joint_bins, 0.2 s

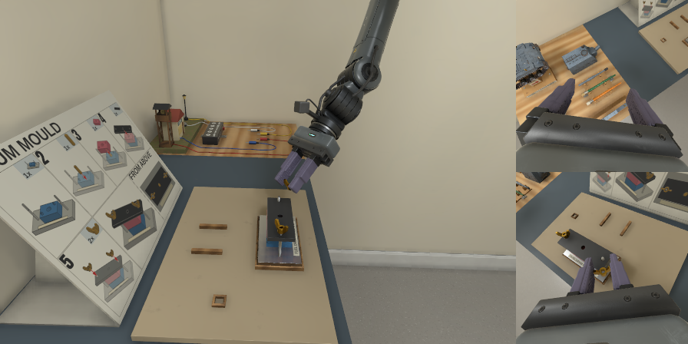R joints 47 79 -114 117 16 -7 -127, 341 -278 115, 55 49 -67, 67 -74 0, 31. L joints -38 43 38 127 -65 -12 -139, 358 389 248, 57 -35 -74, -64 -75 -14, 94. Torso joints 723. Base. Camera 396 308 432, 2 -89 -45, -100 -3 2

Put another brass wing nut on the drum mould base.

126 123 129 124 135 130 127 0 128 128 128 128 128 128 128 255 128 128 128 128
